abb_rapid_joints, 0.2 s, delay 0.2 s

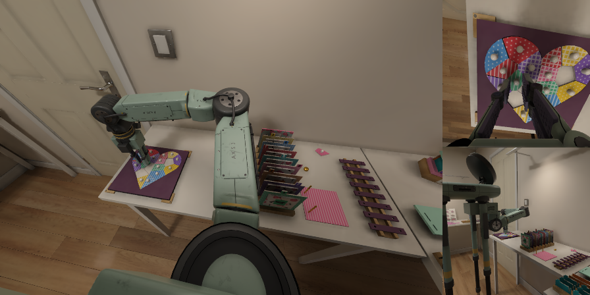R joints -2 103 -92 99 -78 86 91, 550 408 42, 0 0 -100, 15 -99 0, 22. Torso joints 611. Base. Head 10 48. Camera 234 14 539, 66 12 -74, 17 -98 0
MoveAbsJ [-1.9,102.6,-92.3,98.7,-78.1,85.7,91.0], vmax, fine, tool0;
g_MoveTo 22.2;
Set_torso [610.8];
Set_base [0.0,0.0,0.0];
Set_head [10.0,47.9];

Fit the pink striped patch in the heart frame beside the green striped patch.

MoveAbsJ [3.8,104.9,-89.2,100.3,-75.7,89.6,79.9], vmax, fine, tool0;
